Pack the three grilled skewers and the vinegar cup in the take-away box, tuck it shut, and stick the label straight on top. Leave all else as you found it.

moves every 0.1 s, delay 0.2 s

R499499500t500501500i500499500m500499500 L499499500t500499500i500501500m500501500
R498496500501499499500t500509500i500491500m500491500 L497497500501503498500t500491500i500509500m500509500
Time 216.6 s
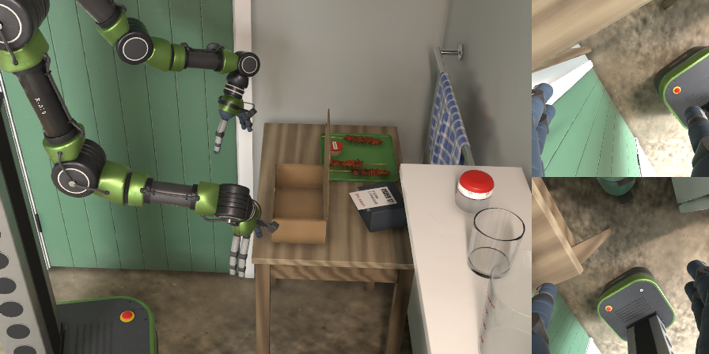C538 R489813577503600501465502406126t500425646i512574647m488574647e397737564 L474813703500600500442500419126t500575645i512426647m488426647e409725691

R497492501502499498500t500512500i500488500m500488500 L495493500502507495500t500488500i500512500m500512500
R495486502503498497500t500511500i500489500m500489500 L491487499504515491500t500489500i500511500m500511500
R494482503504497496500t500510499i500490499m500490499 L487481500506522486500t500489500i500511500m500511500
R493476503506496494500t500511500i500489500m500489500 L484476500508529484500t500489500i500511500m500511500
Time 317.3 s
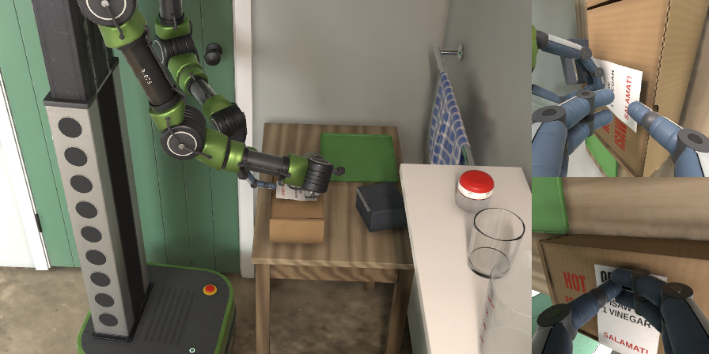C538 R532813641502590543504542410000t500493644i512500643m488501643e451738601 L507807641577564496436577508014t500516645i512485647m488486646e434743716

hold
hold
R498498500 L493498504t500505500i500495500m500495500
R495492499500501501500 L487495509500500501500t500513500i500487500m500487500
R482491499 L486492523500499506500
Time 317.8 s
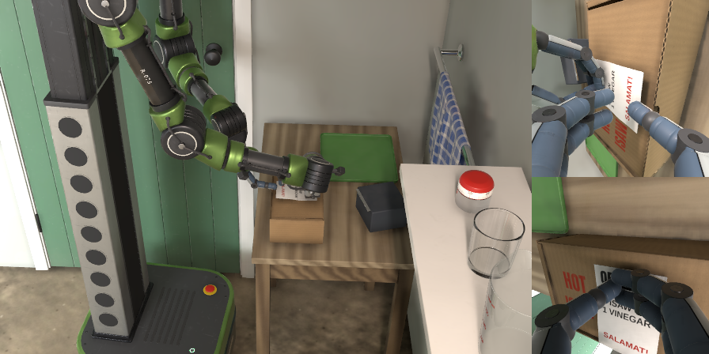C538 R532814641502590542504542410000t500492643i512500643m488501643e451738601 L507808641577564496436577508014t500516645i512485647m488485646e434743716

R469494500500501500500t500500501m500503502 L490489537499498511500i500491500
R468503500t500509497i500495498m500495498 L498486548499497515500
R477509501t500517492i500487493m500488494 L505485554498497517500
R489510500t500497502i500501501m500499501 L515484554499498516500
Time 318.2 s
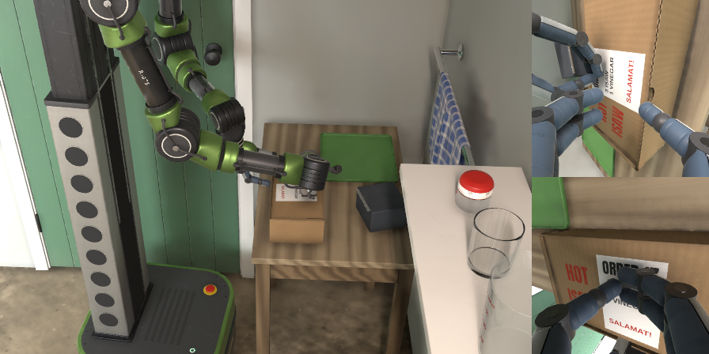C538 R528812641502591542503542409000t500492643i512506646m488506646e445740601 L504806647573568496432573508037t500528645i512474647m488474646e431743721

R496505500 L523484553499498515500
R498497500t500495503 L529485550500499512500
R494491501t500498502 L531485546501499510500
R481490501t500499501 L526487538501499507500
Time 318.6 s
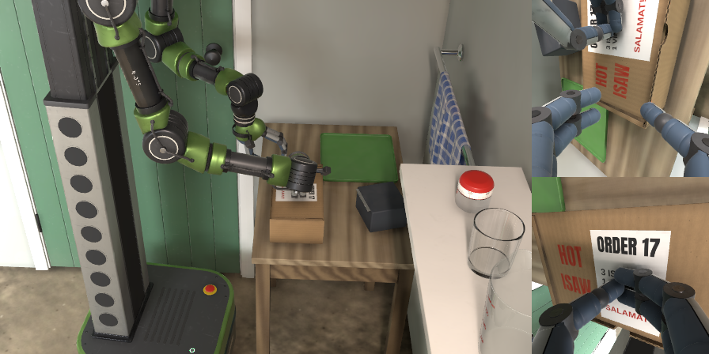C538 R522813641503590542503542409000t500493644i512502645m488502645e440741601 L508800666558582497419558505040t500529645i512472647m488473646e423742720

R470493501t500503497i500498498m500496498 L519489528501499505500
R469504501t500512493i500489495m500489495 L511493517
R479513501t500519488i500483491m500483491
R490513501t500515492i500488494m500487493
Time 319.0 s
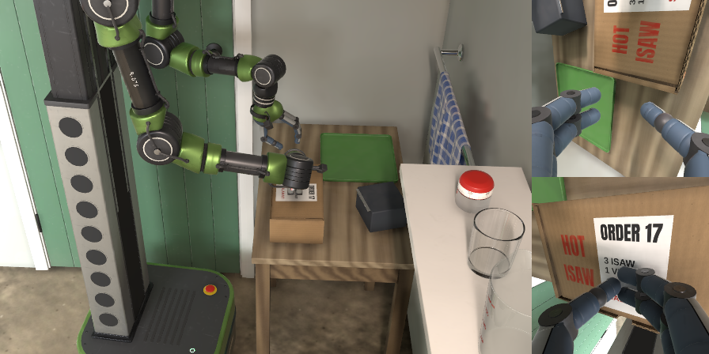C538 R517811642502591542503542409000t500493644i512504646m488503646e432743601 L517797678550586497414551504040t500529645i512472647m488473646e426743716

Rt500507496i500494497m500493496
Rt500500501i500500501m500499499
R499503500t500495502i500504502m500503502
hold
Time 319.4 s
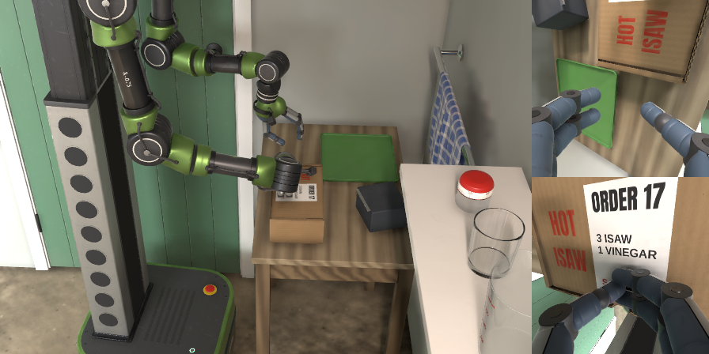C538 R513814642502590543503542410000t500495642i512500644m488499644e431743601 L518796679550587498414550504040t500529645i512472647m488473646e426743715

Ri500505502
hold
hold
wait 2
Rm500504501 L499499500
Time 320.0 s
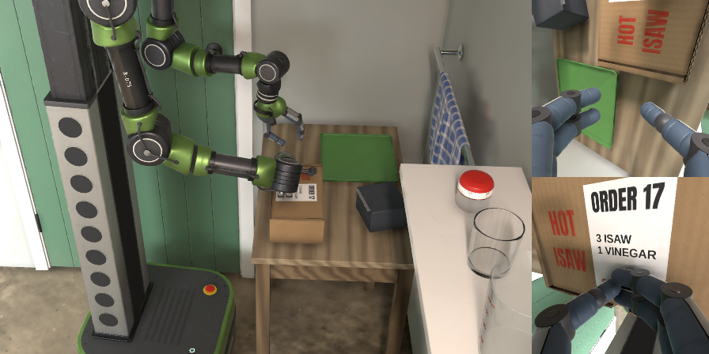C538 R513814642503590543503543410000t500492643i512500644m488499644e431743601 L518796679550586498414550504040t500529645i512472647m488473646e426743715

hold
Rt500499500
Rm500504502
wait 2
R499493500t500497501i500507503m500506503
R499483497t500490502i500515504m500515504
R500473483t500482502i500520503m500523503
R501467467t500482501i500521501m500520500
R501466452t500489501m500515500
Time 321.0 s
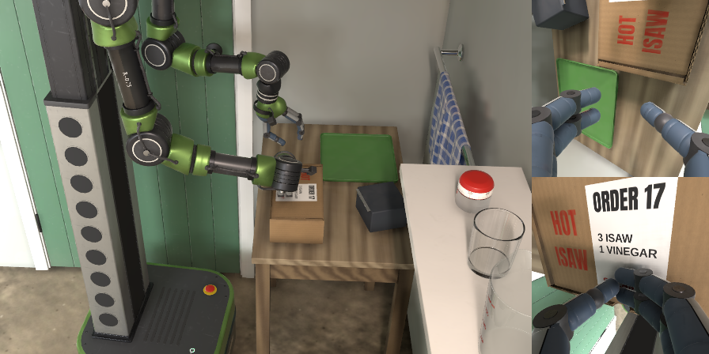C538 R513813642502591542503542409000t500488644i512506646m488505646e430743601 L518796679550587498414550504040t500529645i512472647m488473646e426743715

R501467444i500508500
R502469441t500499500m500504500
R502471441
R502476450t500501500 L499500500
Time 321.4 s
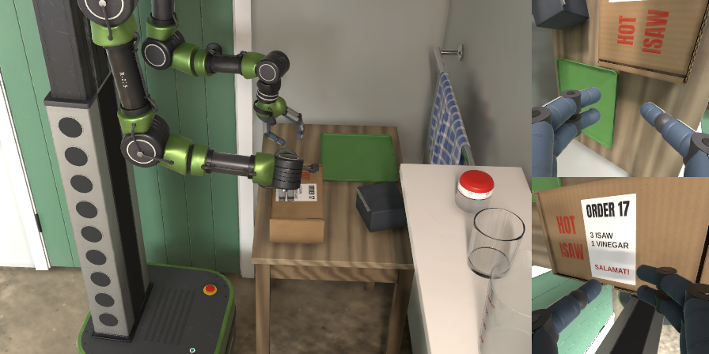C538 R514802629503590543503543410036t500472645i512525647m488525647e428743600 L518796679550586498414550504040t500529645i512472647m488473646e426743715

R501482462
R500489477
Rt500501500m500499500
hold
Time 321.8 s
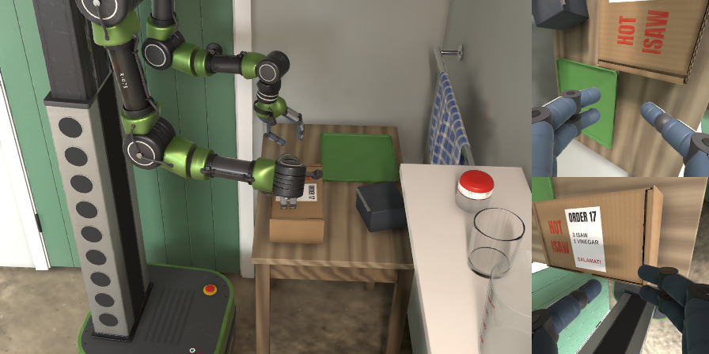C538 R514794612503590543503543410036t500472645i512526647m488526647e431743598 L518796679550587498414550504040t500529645i512472647m488473646e426743715

hold
R499499500
hold
hold
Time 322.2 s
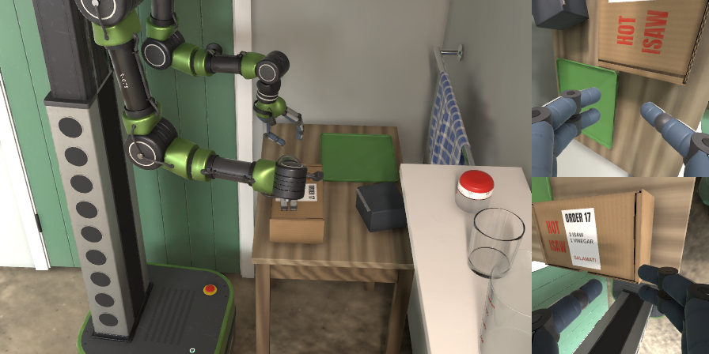C538 R514793609502591542503542409035t500473645i512526647m488526647e432743597 L518796679550586498414550504040t500529645i512472647m488473646e426743715

hold
hold
hold
hold
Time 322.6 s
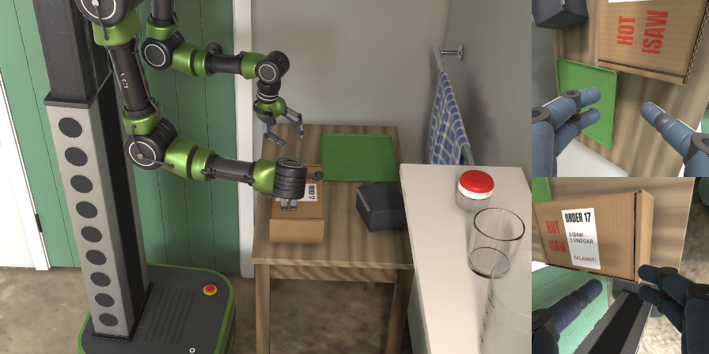C538 R514792609502591542503542409035t500473645i512526647m488525647e432743597 L518796679550586498414550504040t500529645i512472647m488473646e426743715

hold
hold
hold
hold
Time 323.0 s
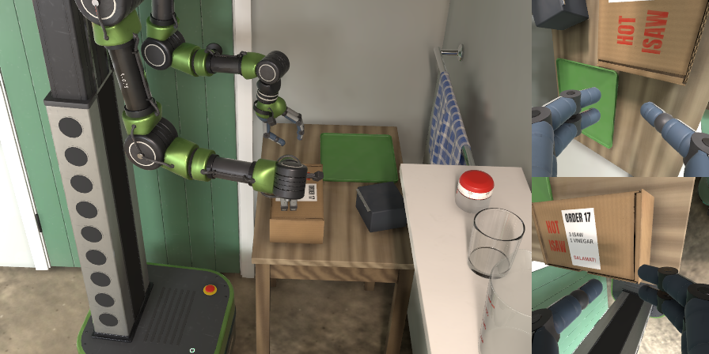C538 R514792609502591542503542409035t500473645i512526647m488525647e432743597 L518796679550586498414550504040t500529645i512472647m488473646e426743715

done
